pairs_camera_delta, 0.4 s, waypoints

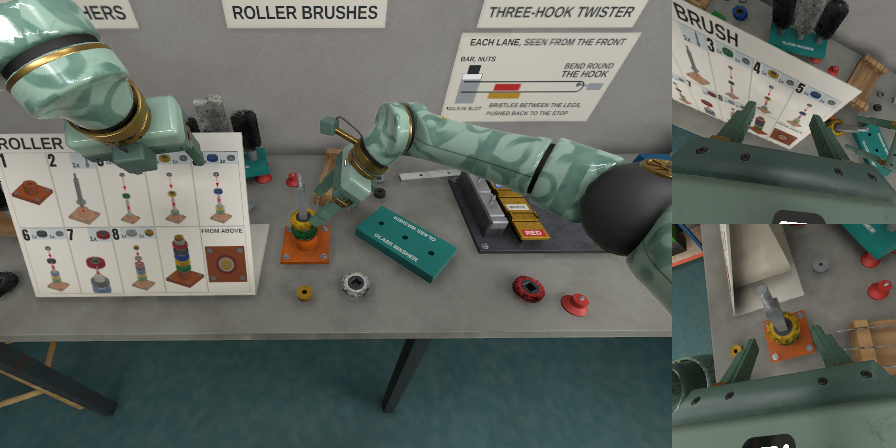R -33 -38 586, -64 51 58, 5 -72 69, 75. L -245 -91 440, -13 17 98, 97 -18 16, 76. Base. Head 0 46. Camera 518, 0 -70 -72

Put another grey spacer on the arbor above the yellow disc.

R: position x=+12 y=-10 z=-12 rotation rx=+0.2 ry=+0.3 rz=-0.4 | L: position x=+1 y=+0 z=+0 rotation rx=-0.5 ry=-0.3 rz=+0.1 | base forward=+0 left=+0 turn_left=+0.0 | head pan=-0.1 tilt=+0.0
